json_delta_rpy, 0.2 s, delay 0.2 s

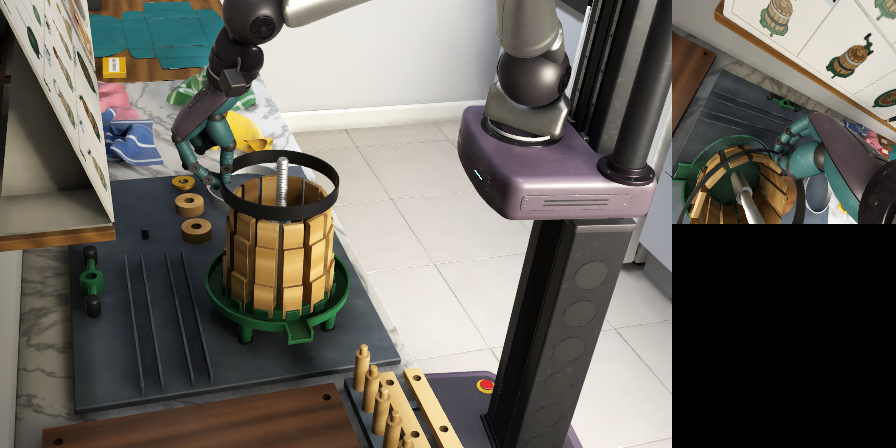R 582 223 239, -31 -2 -95, 94 -16 -30, 0, tips 15 39 124, 25 50 124, 8 52 125, -9 41 58, -20 38 54. Base. Camera 597 1187 791, -16 -83 -54, -99 14 7

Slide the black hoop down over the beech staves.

{"arm": {"grip": 0.01}}
